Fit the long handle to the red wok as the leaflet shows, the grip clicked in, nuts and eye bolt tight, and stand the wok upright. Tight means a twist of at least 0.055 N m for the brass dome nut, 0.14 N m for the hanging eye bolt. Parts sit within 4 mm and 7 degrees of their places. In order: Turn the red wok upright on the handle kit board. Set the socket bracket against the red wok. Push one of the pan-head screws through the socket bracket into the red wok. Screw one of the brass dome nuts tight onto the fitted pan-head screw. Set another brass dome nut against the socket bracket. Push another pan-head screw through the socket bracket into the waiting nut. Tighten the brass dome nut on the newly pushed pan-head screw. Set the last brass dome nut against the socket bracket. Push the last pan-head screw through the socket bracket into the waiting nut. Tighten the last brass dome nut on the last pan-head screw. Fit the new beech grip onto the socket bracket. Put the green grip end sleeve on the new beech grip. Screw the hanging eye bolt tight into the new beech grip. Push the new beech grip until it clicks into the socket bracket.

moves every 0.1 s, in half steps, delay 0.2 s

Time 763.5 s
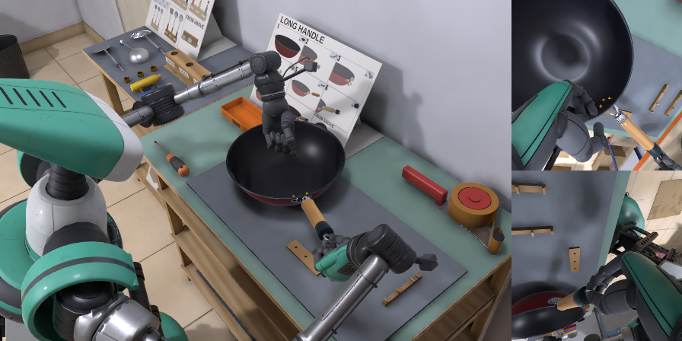C543 R521698405478531592458582462000t516540624i524553626m506553625r490543556l478542551e476691328 L505693468516538409496408461005t518468607i518438608m506456574r490459566l479461560e421688519

hold
hold
hold
hold
hold
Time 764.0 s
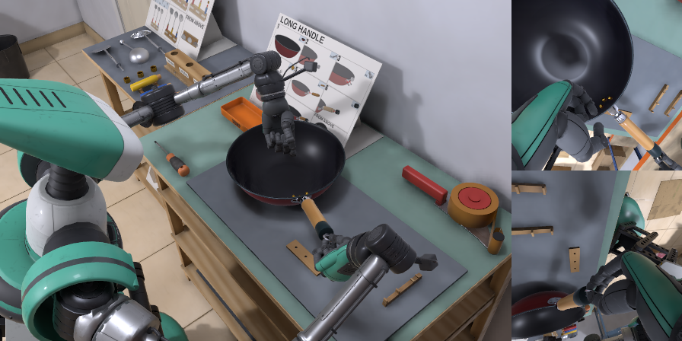C543 R521698405478531592458582462000t516540624i524553626m506553625r490543556l478542551e476691328 L505693468516538409496408461005t518468607i518438608m506456574r490459566l479461560e421688519

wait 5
Rm500497499
hold
Rt501512496i498492497
Rt501504499i499497499m500499500
Rt500499500i500501500m500500499
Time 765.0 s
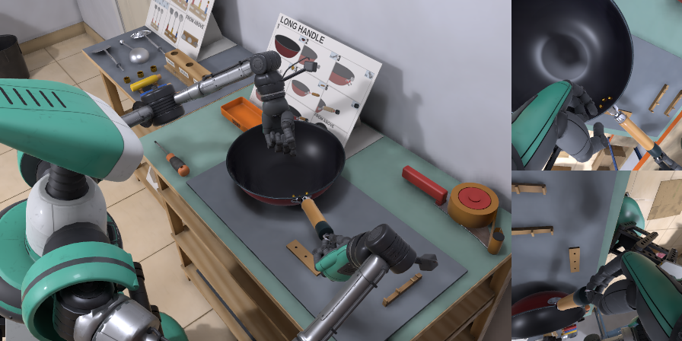C543 R521698405478531592458582462000t516540624i524553626m506554625r490543556l478542551e476691328 L505693468516538409496408461005t518468607i518438608m506456574r490459566l479461560e421688519

Rt500499500i500501500m500501500
Rt500498500i500502500m500502500
Rt500498500i500502500m500502500
Rt500495500i500506500m500505500r500499501l500500501
Rt500490500i500511499m500510500r500498504l500498504
Rt500492500r500499503l501497504
Rr500498506l500499504
Rt500498500i500502500r500500504l501500502
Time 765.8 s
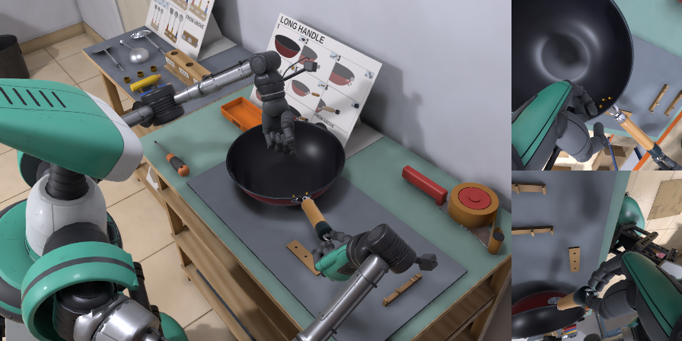C543 R521698405478531592458582462017t515531624i523563626m507563625r490542558l478540553e476691327 L505693468516538409496408461005t518468607i518438608m506456574r490459566l479461560e421688519

Rr500500504
Rr500500502l501500502
Rr500500502
Rr500500502
Rr500500502l500500502
Rr500499501
Rr500499501
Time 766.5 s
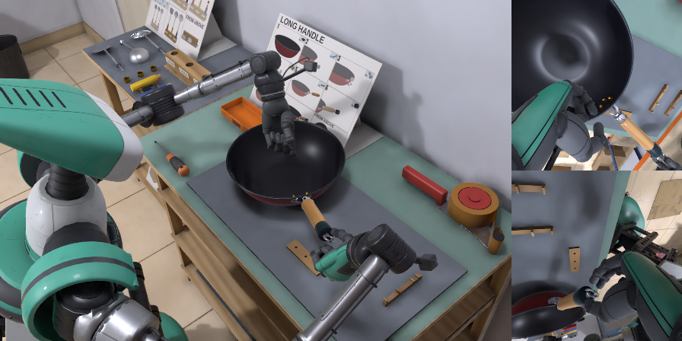C543 R521698405478531592458582462024t515528624i524567625m507566625r490541566l478540559e476691327 L505693468516538409496408461005t518468607i518438608m506456574r490459566l479461560e421688519

Rl500499501e501512510
Re502522514
R502496490
R506492475
R506488472506492475500
R503492480516478435500
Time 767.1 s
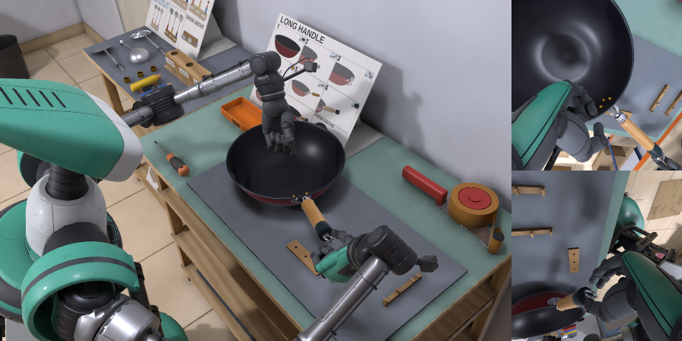C543 R522698403478531592458582462024t515528624i524567625m507566625r490540566l478539560e476694329 L505693468516537409496408461005t518468607i518438608m506456574r490459566l479461560e421688519

R500494489521470409500
R500496494523466402500
R499498499524466400500
R499500501524466400500
R497498500523468407500
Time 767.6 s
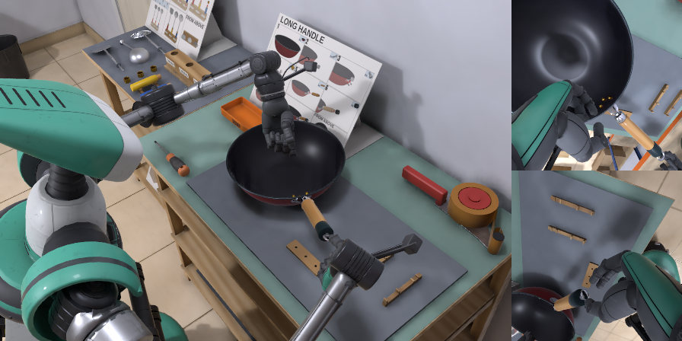C543 R523696399478531592527593475024t515528624i524567625m507566625r490540566l478539560e467694316 L505693468516537409496408461005t518468607i518438608m506456574r490459566l479461560e421688519

R497496500521472417500
R500498500521476426500
R500498500517480440500e454446466
R500498503513484452500e474484484
R501498501511488459500
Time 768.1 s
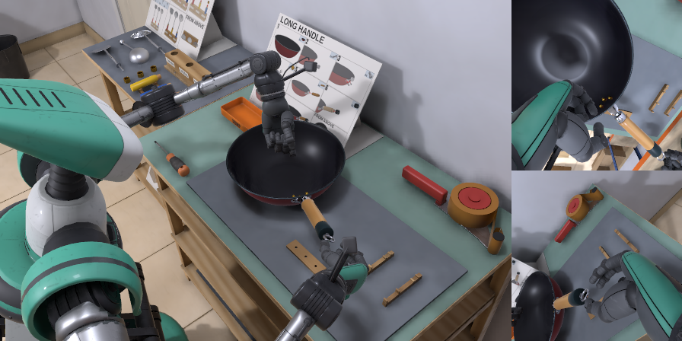C543 R522696399478532592588547505024t515528624i524567625m507566625r490540566l478539560e449687299 L505693468516537409496408461005t518468607i518438608m506456574r490459566l479461560e421688519

R501502499511488462500
R503498497511486459500
R499498499516480441500
R499498499521474420500
R500498494523470407500
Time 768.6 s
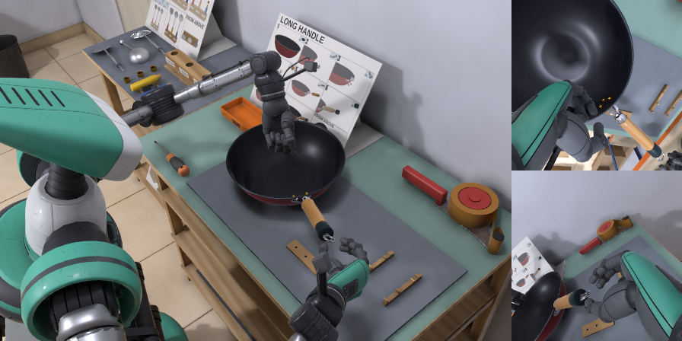C543 R523696399478532592597508521024t515528624i524567625m507566625r490540566l478539560e444696298 L505693468516538409496408461005t518468607i518438608m506456574r490459566l479461560e421688519

R500496492524466403500
R500496489524466400500
R500496489526466402500
R499496493518476431500
R500496497
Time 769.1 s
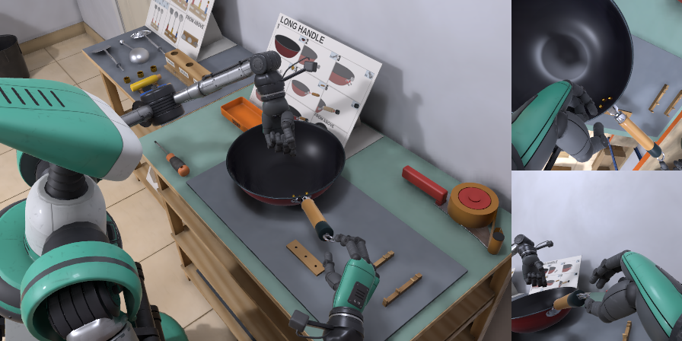C543 R523695397478531592551423538024t515528624i524567625m507566625r490540566l478539560e448732328 L505693468516538409496408461005t518468607i518438608m506456574r490459566l479461560e421688519

R499498499500498494500
hold
R499500501
R498506516500498497500
R492512532503496492500
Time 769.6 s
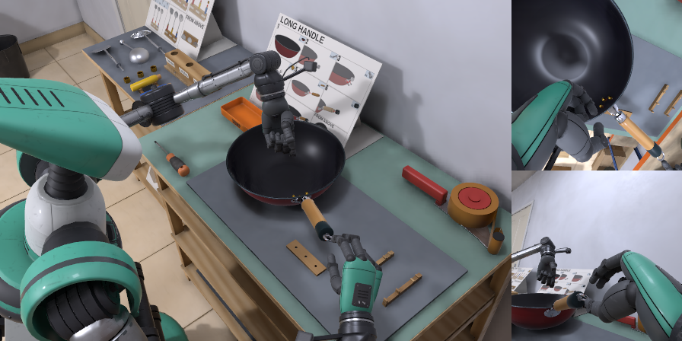C543 R523695397479531593539416537024t515528624i524567625m507566625r490540566l478539560e450733332 L505693468516538409496408461005t518468607i518438608m506456574r490459566l479461560e421688519

R490512536503496492500
R492508529
R495504515
hold
hold
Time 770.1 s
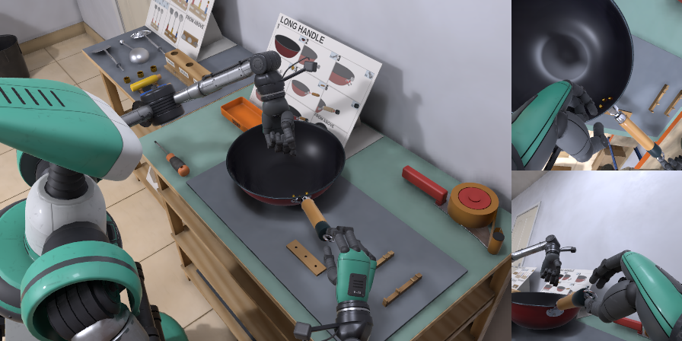C543 R521697404478531592534414537024t515528624i524567625m507566625r490540566l478539560e451735336 L505693468516537409496408461005t518468607i518438608m506456574r490459566l479461560e421688519

hold
Rt500504500i500496500m500495500
Rt500505500i500495500
Rt500505500i500495500m500495500
Rt500504500i500495500m500495500
Rt500504500i500495500m500495500
Rt500504500i500495500m500495500
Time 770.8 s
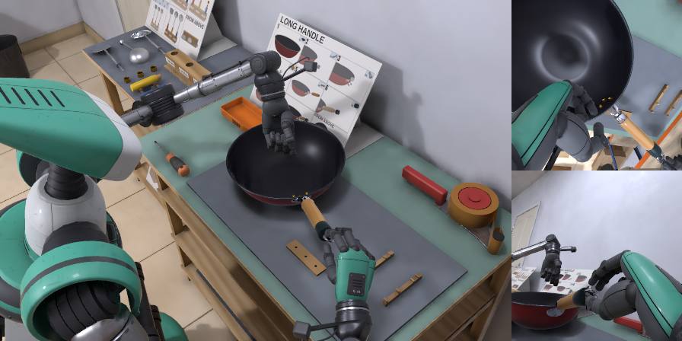C543 R521697404478531592534414537015t515532624i524562625m507561625r490540566l478539560e450735336 L505693468516538409496408461005t518468607i518438608m506456574r490459566l479461560e421688519

Rt500504500i500495500m500495500
Rt500504500i500495500m500495500
Rt500505500i500494500m500495500
Rt500502500i500497500m500499500
Rt500506498i499497499m499497498r500500499l501500499
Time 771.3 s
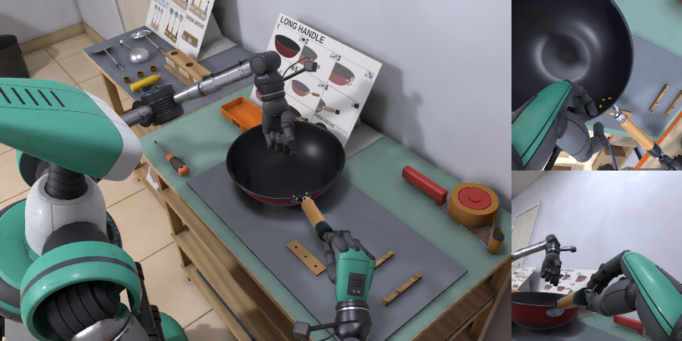C543 R521697404478531592534414537002t516537625i524555626m507554626r490540566l478539560e450735336 L505693468516538409496408461005t518468607i518438608m506456574r490459566l479461560e421688519

Rt501512495i498495497m499494496r500500497l501501497
Rt501516493i498493496m499492495
Rr500500497l501500497
Rt501515494i498492497m499492496r500500497l501500498
Rr500500497l500500498
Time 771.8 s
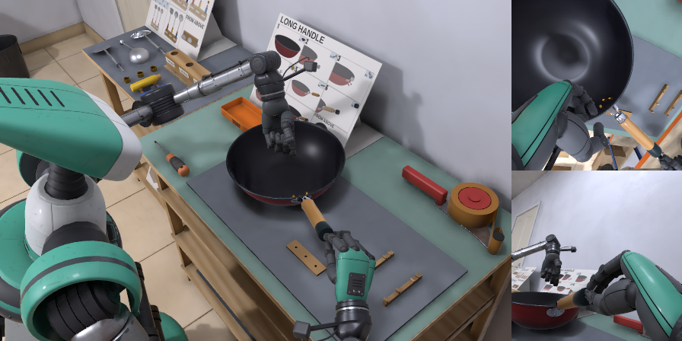C543 R521697404478531592534414537000t515539624i524553625m506553625r490540564l479540557e450735336 L505693468516537409496408461005t518468607i518438608m506456574r490459566l479461560e421688519

Rr500500497l500500498
hold
Rr500501497l500501498
hold
R500500500495506515500
R501500501486518552500t501515495r500501498l500501498
R500500500479528580500
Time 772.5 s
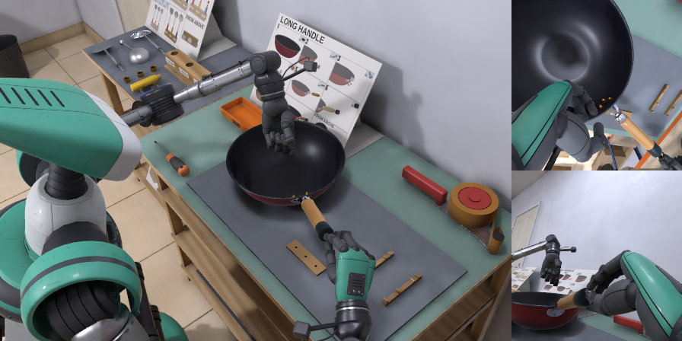C543 R521697404478531592534414537000t515539624i523553625m505552625r490540558l479540553e450735336 L505693468516537409496408461005t518468607i518438608m506456574r490459566l479461560e421688519

R500500500477532593500
R499498501477532593500r499501499e484412381
R500498503478532590500
R500500503479530589500
R498500504477530593500
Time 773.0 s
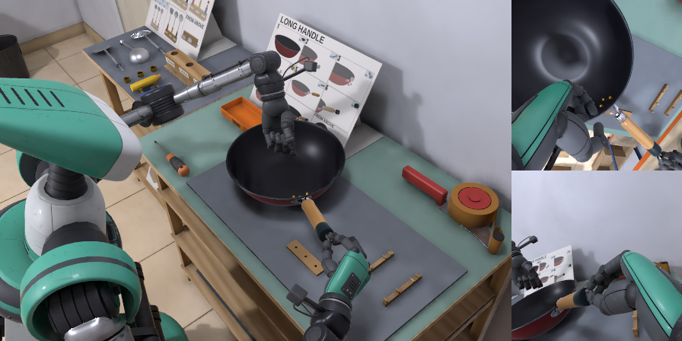C543 R521697404478531592587463534000t515539624i523553625m505552625r490542556l478541551e443725314 L505693468516537409496408461005t518468607i518438608m506456574r490459566l479461560e421688519

R499502501476532594500
R500504500476534591500e541432503
R501504499476532588500
R501500499478530590500m500494497r500501500l500501500
R501498501477530593500
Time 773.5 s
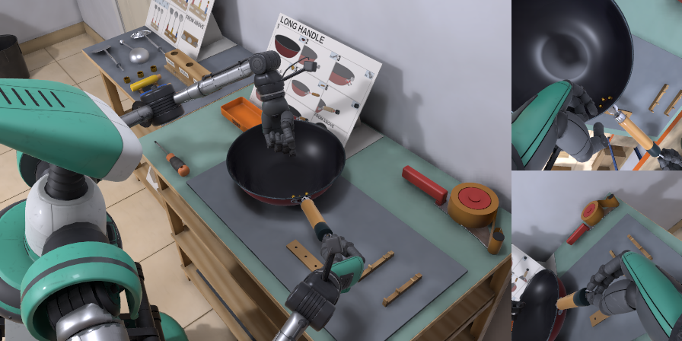C543 R521698404478531593589546506000t515539624i523553625m505552625r490542556l478541551e450693300 L505693468516538409496408461005t518468607i518438608m506456574r490459566l479461560e421688519

R500498503476532597500
R497498503476532597500
R497498503477530598500
R497496503477530598500e553474565
R497496503482520569500e534466539
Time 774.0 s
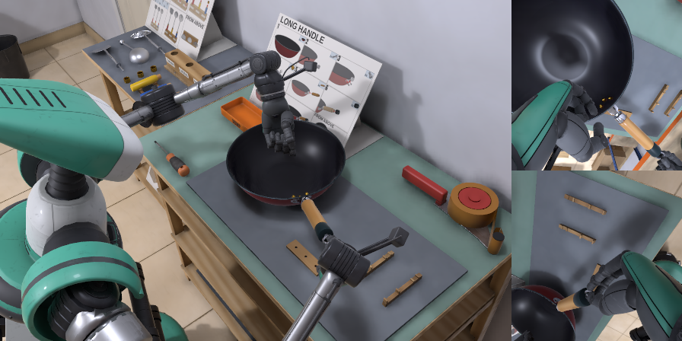C543 R522698404480531593511595470000t515539624i523553625m506552625r490543556l478542551e471696321 L505693468516538409496408461005t518468607i518438608m506456574r490459566l479461560e421688519

R497496503492508529500
hold
hold
hold
hold
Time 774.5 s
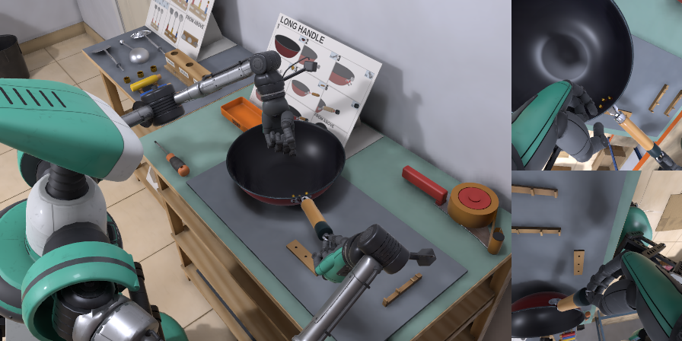C543 R522698404478532592469587463000t515539624i523553625m506552625r490543556l478542551e475692326 L505693468516538409496408461005t518468607i518438608m506456574r490459566l479461560e421688519

hold
R499498501
hold
hold
hold
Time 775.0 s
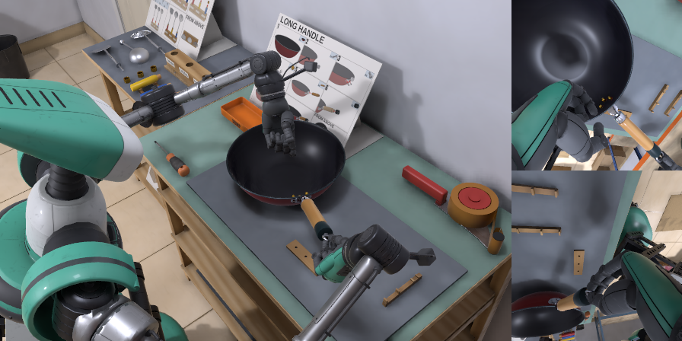C543 R522698404478532592469587463000t515539624i523553625m506552625r490543556l478542551e475692326 L505693468516538409496408461005t518468607i518438608m506456574r490459566l479461560e421688519

hold
R499498501
hold
hold
Rt501513495i499493497m500494497
Rt500505498i500497499m500497499
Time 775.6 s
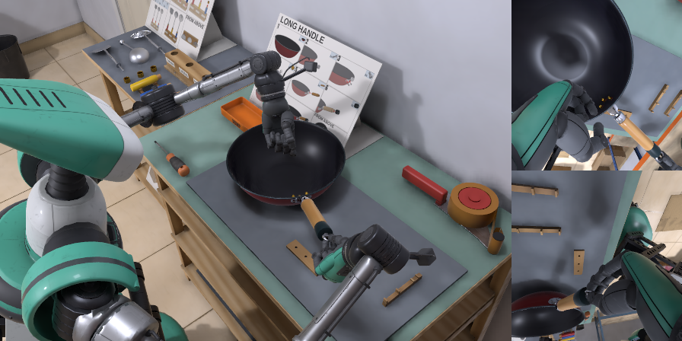C543 R522698404478532592469587463000t515539624i523553625m506553625r490543556l478542551e475692326 L505693468516538409496408461005t518468607i518438608m506456574r490459566l479461560e421688519

Rt500499500i500501500m500501500
Rt500499500
Rt500498500i499502500m500502500
Rt500498500i499502500m500502500
Rt500496500i500505500m500505500
Rt500491500i500511499m500510499r500498504l500500503
Rm500510500r500499504l500499504
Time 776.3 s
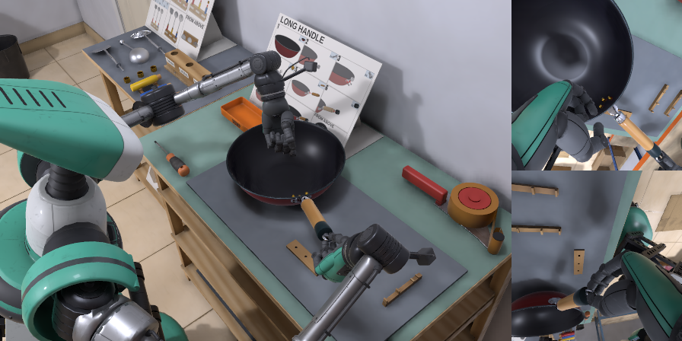C543 R521698404478531592469588463004t515537624i523556626m506555626r490543556l478542551e475692326 L505693468516538409496408461005t518468607i518438608m506456574r490459566l479461560e421688519

Rt500494500i500506500r500498507l501497506
Rl501498503
Rr500499505
Rr500500502l500500502
Rr500500502
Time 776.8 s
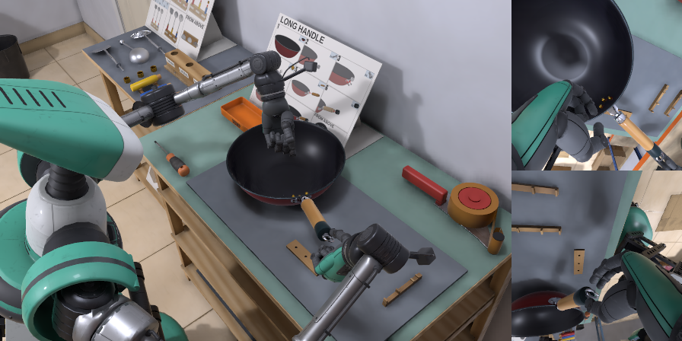C543 R521698404478531592469588463024t515528624i523567625m506566625r490540563l478540557e475692326 L505693468516538409496408461005t518468607i518438608m506456574r490459566l479461560e421688519

hold
Rl501500501
hold
hold
Rl500499501e501514510
Re502524517
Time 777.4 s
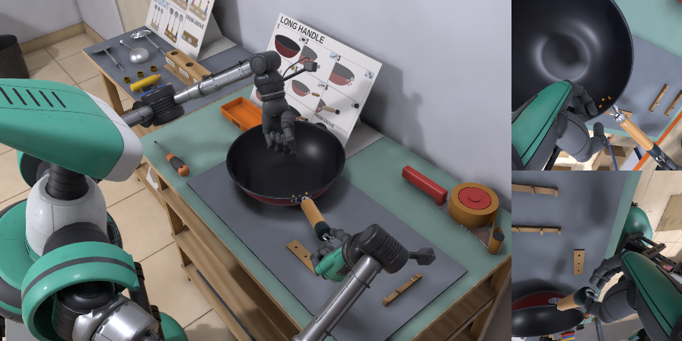C543 R521698404478532592469588463024t515527624i523566625m506566625r490540566l479540559e475692326 L505693468516538409496408461005t518468607i518438608m506456574r490459566l479461560e421688519

R502496490
R505492476
R506488472505492479500
R503492480516480441500
R502496490522470413500
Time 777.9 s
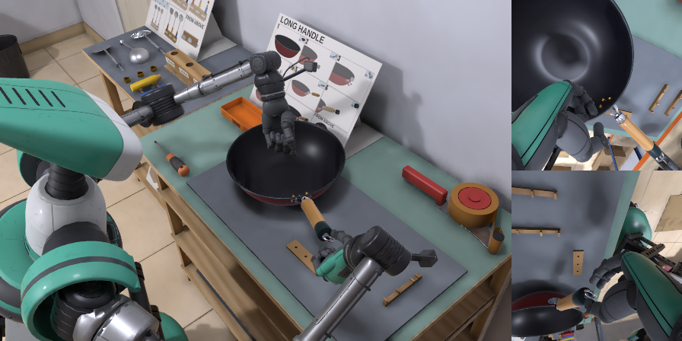C543 R522697401478531592471588463024t515527624i523566625m506566625r490540566l478539560e474694326 L505693468516537409496408461005t518468607i518438608m506456574r490459566l479461560e421688519

R500498494523468402500
R499498499524468400500
R497498500524466400500
R497496500523468407500
R499496501521472417500e438486451
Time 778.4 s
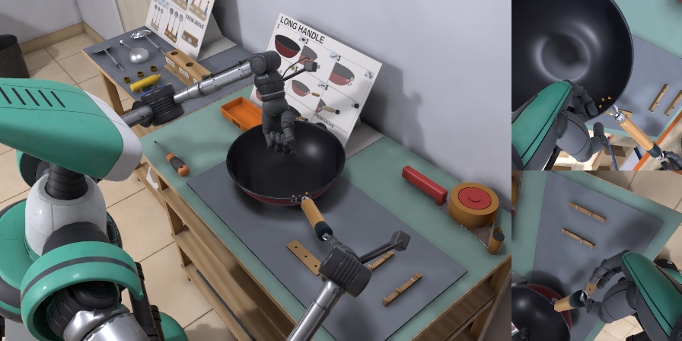C543 R523696399478531593544588481024t515527624i523566625m506566625r490540566l478539560e462696310 L505693468516537409496408461005t518468607i518438608m506456574r490459566l479461560e421688519

R498498504519474424500e454536480
R500498503521472420500e460596510
R502498496524470409500
R500498494525470405500
R500500497524470406500
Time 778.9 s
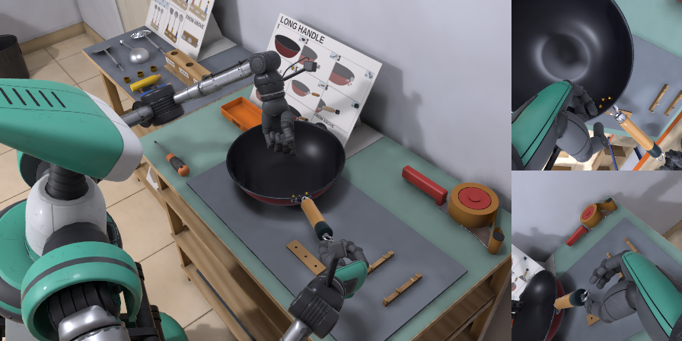C543 R522695400477532592596522517024t515527624i523566625m506566625r490540566l478539560e445709304 L505693468516537409496408461005t518468607i518438608m506456574r490459566l479461560e421688519

R500498497524468406500
R502496493525466405500
R500496489526466402500
R500496489526466402500
R500496492519476430500
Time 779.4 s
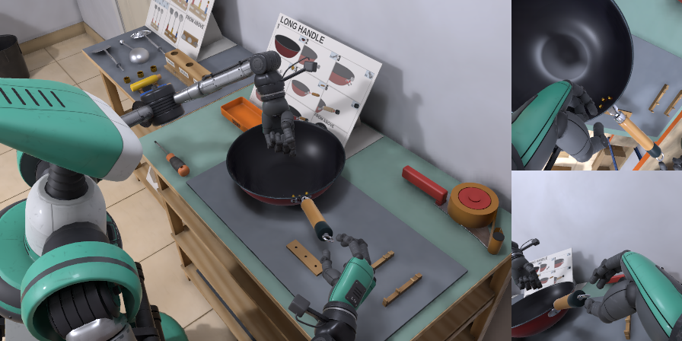C543 R523695398478532592574444537024t515527624i523566625m506566625r490540566l478539560e444732324 L505693468516538409496408461005t518468607i518438608m506456574r490459566l479461560e421688519

R500496497508488468500
hold
hold
hold
R500500500
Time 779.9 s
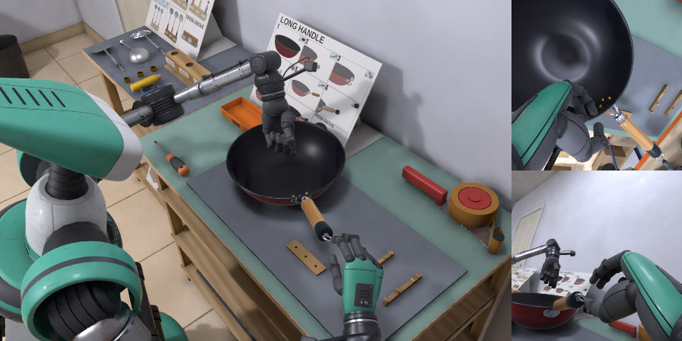C543 R523694396478531592530412537024t515527624i523566625m506566625r490540566l478539560e453734337 L505693468516538409496408461005t518468607i518438608m506456574r490459566l479461560e421688519

hold
R500502497
hold
hold
hold
hold
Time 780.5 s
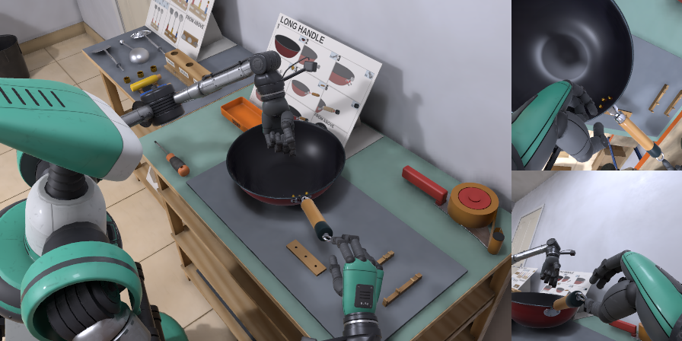C543 R523695396478531592531412537024t515527624i523566625m506566625r490540566l478539560e453734337 L505693468516538409496408461005t518468607i518438608m506456574r490459566l479461560e421688519

hold
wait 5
R494506522498504507500
R487512542497506514500
R486512541
R491508528
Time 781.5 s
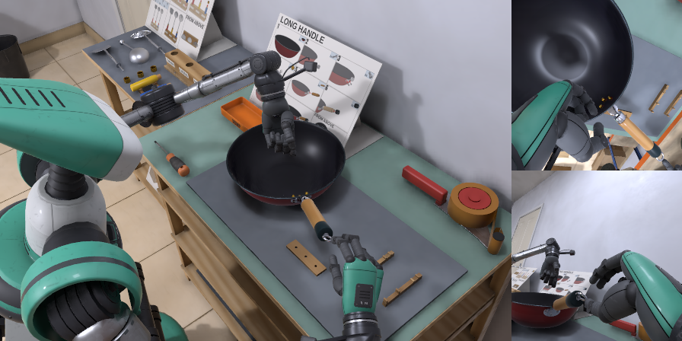C543 R523695398478531592533413537024t515527624i523566625m506566625r490540566l478539560e452735337 L505693468516538409496408461005t518468607i518438608m506456574r490459566l479461560e421688519

R495506515
hold
hold
hold
R500498500t500505500i501495500m501495500
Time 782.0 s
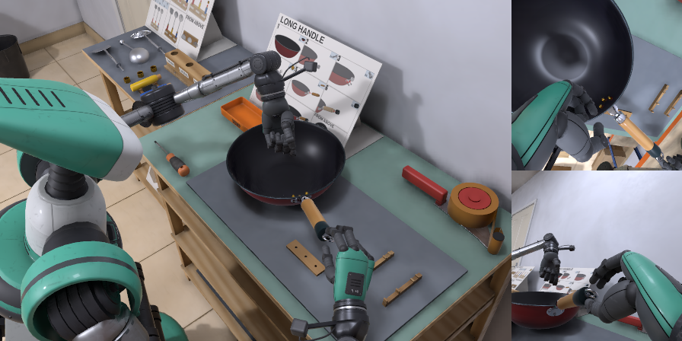C543 R521698404478531592537415537024t515527624i523566625m506566625r490540566l478539560e449737339 L505693468516538409496408461005t518468607i518438608m506456574r490459566l479461560e421688519

hold
R500498500499500501500i500495500m500494500
Rt500504500i500495500m500494500
Rt500504500i500495500m500494500
Rt500504500i500495500m500494500
Rt500504500i500494500m500494500
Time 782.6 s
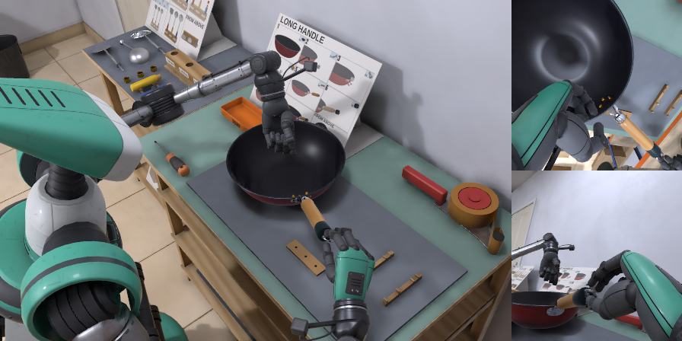C543 R521697404478532592538415538011t515533624i524559626m506558626r490540566l478539560e449737339 L505693468516538409496408461005t518468607i518438608m506456574r490459566l479461560e421688519

Rt500504500i500494500m500495500
Rt500504500i500495499m500498499
Rt500503499i499498499m500497498
Rt501509497i498496498m499495497r500500498l501501498
Rt502514494i498494497m499492496r500500497
Rt502516494i498492497l501501497
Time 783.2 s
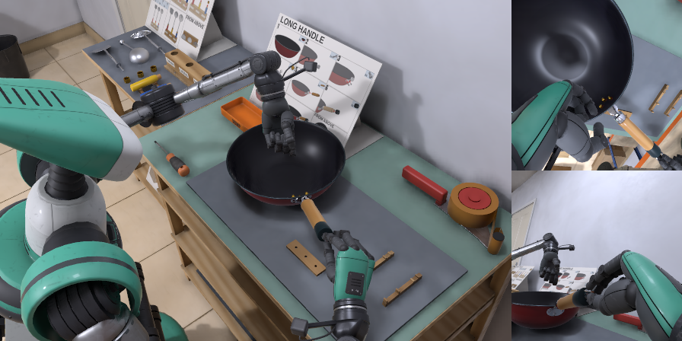C543 R521697404478532592538415538001t515537625i524553626m507553626r490540566l478539560e449737339 L505693468516537409496408461005t518468607i518438608m506456574r490459566l479461560e421688519

Rm499492496r500500497
Rr500500497l500500498
Rr500500497l500500498
Rr500500497l500500498
hold
R501500499495508524500r500501497l500501498
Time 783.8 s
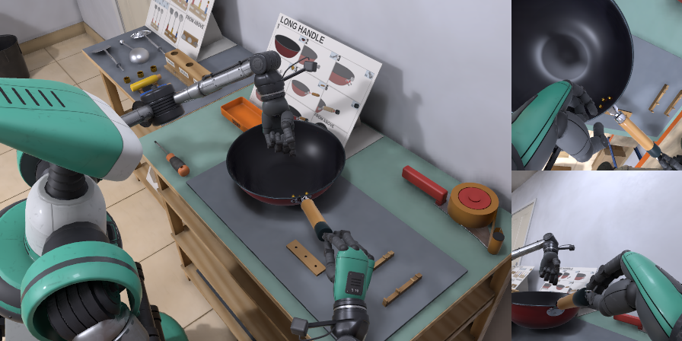C543 R521697405478532592538415538000t515538624i524553625m506552625r490540561l479540555e449737339 L505693468516537409496408461005t518468607i518438608m506456574r490459566l479461560e421688519

R501500499484522567500e465490431
R499500499476532594500
R499500499476534597500t501515495m500493497r500501498l500501498
R500498500477534593500
R500500503479532589500
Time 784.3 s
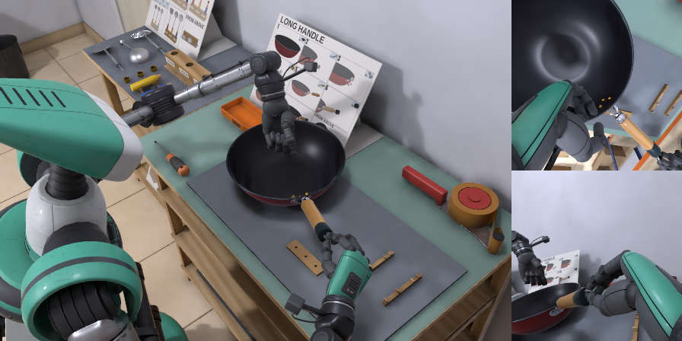C543 R521698404478532592583457535000t515538624i524553625m506552625r490541557l478541552e443730321 L505693468516537409496408461005t518468607i518438608m506456574r490459566l479461560e421688519

R500500503479530589500t502515494r499502499
R500500503476532594500
R500502500473536602500e551404482
R500502497474538607500e563454523
R501502499474538607500
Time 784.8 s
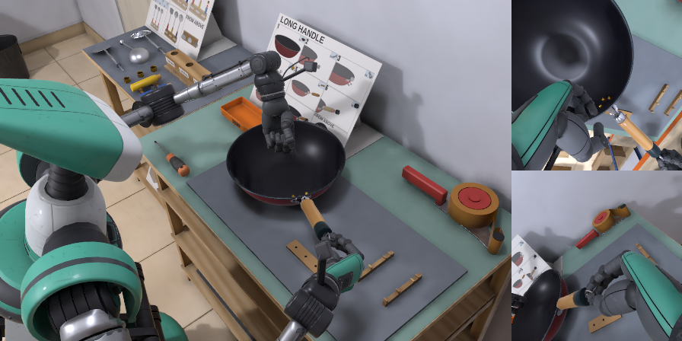C543 R521698405478531592590543507000t515538624i523552625m506551625r490543556l478542551e450702304 L505693467516538409496408461005t518468607i518438608m506456574r490459566l479461560e421688519

R501500501474536607500
R500498500473534608500
R499496501474534610500e574482581
R497496503474536610500e563458567
R497498503479528586500e541456544
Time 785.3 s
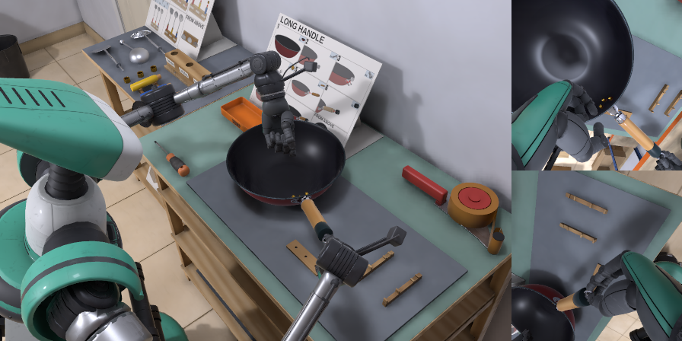C543 R521698404479531593509595470000t515538624i523552625m506551625r489543556l478542551e470698320 L505693468516538409496408461005t518468607i518438608m506456574r490459566l479461560e421688519

R499496501490512542500
R499496501498502513500
R499498501
hold
hold
